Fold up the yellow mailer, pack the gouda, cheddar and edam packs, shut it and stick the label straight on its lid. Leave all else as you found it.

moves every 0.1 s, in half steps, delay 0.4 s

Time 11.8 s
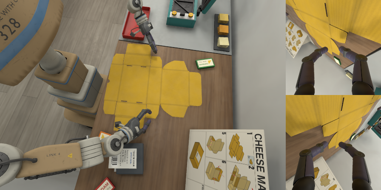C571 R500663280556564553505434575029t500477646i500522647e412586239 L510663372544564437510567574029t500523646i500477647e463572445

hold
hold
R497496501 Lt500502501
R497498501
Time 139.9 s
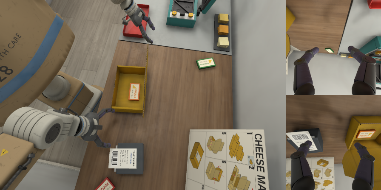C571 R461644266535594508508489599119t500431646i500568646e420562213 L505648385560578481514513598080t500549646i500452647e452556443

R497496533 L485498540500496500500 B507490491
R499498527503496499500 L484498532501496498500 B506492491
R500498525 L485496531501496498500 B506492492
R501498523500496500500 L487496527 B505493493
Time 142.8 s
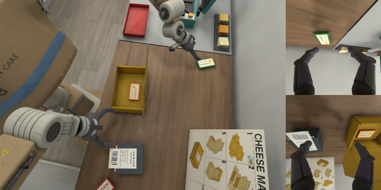C571 R461644266534594508508488599119t500431646i500568646e422562212 L566658365565575512482500598080t500549646i500452647e488580397

hold
hold
hold
hold
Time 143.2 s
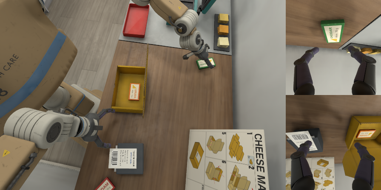C571 R461644266534594508508488599119t500431646i500568646e422562212 L581663358565575512482500598080t500549646i500452647e493585381

L497494498
L495492497
hold
hold
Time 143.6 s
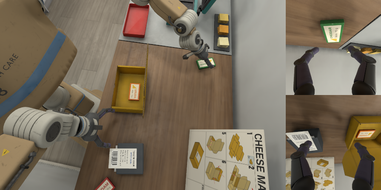C571 R461644266534594508508488599119t500431646i500568646e422562212 L581663358566574512482500598080t500549646i500452647e493585381

hold
L500524500t500495500i500505500
L502550501
L502558501
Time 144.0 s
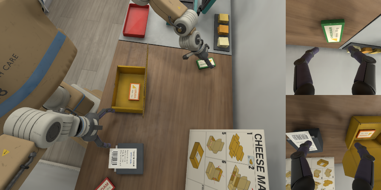C571 R461644266534594508508488599119t500431646i500568646e422562212 L580663358566574512482500598080t500549646i500452647e493585381

L500548500t500497500i500504500
L498528499t500501500i500501500
Lt500497500i500506500
L495496502500498500500t500501500i500499500
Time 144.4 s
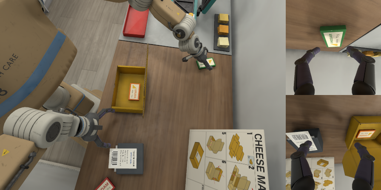C571 R461644266534594508508488599119t500431646i500568646e422562212 L581670358566575512482500598072t500544646i500456647e493588378

Lt500495500i500506500
Lt500499500i500502500
Lt500496500i500507500
Lt500492499i500513498
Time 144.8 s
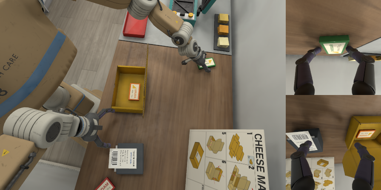C571 R461644266534594508508488599119t500431646i500568646e422562212 L582675358566574512482500598067t500543646i500459647e492592372

Lt500490499i500515498
Lt500490499i500514498
Lt500490499i500513498
Li500513498
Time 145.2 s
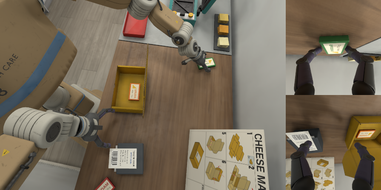C571 R461644266534594508508488599119t500431646i500568646e422562212 L582675358566575512481500598061t500539646i500462647e492592372

hold
Li500514498
hold
L493490501
L476464510
L458434518
L436422528
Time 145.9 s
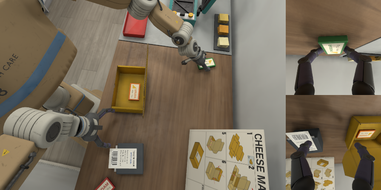C571 R461644266534594508508488599119t500431646i500568646e422562212 L582675358565575513481500598051t500535646i500467646e492592372

L420428536498502499500
L406438541
L401448541500502500500
L395456540500504500500
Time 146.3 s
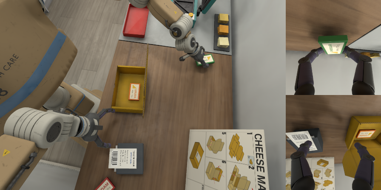C571 R461644266534594508508488599119t500431646i500568646e422562212 L576667360566574513481500598050t500535646i500467647e492588382

L390462541497506501500
L386468539496512500500
L384472536493516501500
L379478531490522501500
